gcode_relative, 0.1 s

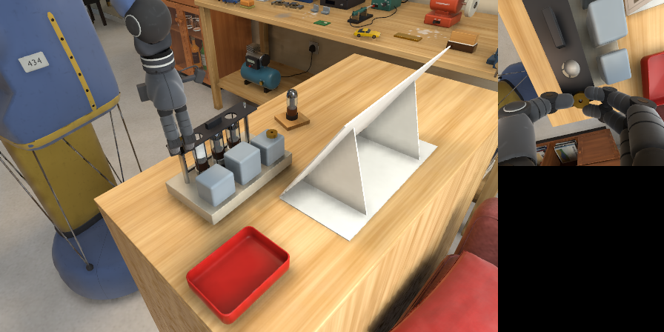R 713 -64 152, 0 -1 -100, 87 -50 0, 14, tips 0 -23 159, 15 15 160, -15 13 160. Camera 1225 -464 593, -48 60 -63, 81 58 -7

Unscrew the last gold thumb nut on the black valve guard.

G91 G1 X0.2 Y-0.5 Z0.1 A0.0 B0.0 C0.0 S0.0
